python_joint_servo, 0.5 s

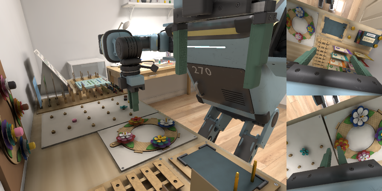R joints 124 30 -92 115 -88 88 -88, 435 -88 57, 0 0 -100, 13 99 0, 20. L joints 152 49 -99 100 -67 101 -128, 489 263 240, 0 0 -100, 0 100 0, 110. Torso joints 352. Base. Camera 713 424 298, -50 -80 -33, -83 55 -7
right.servo_j([2.159, 0.521, -1.601, 2.001, -1.538, 1.544, -1.530])
right.gripper.move(0.020)
left.servo_j([2.661, 0.848, -1.734, 1.746, -1.169, 1.755, -2.235])
left.gripper.move(0.110)
torso.move(0.352)
base.move(0.000, 0.000, 0.000)

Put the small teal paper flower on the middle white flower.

right.servo_j([2.160, 0.856, -1.627, 2.159, -1.548, 1.540, -1.764])
left.servo_j([2.661, 0.848, -1.734, 1.745, -1.169, 1.756, -2.236])
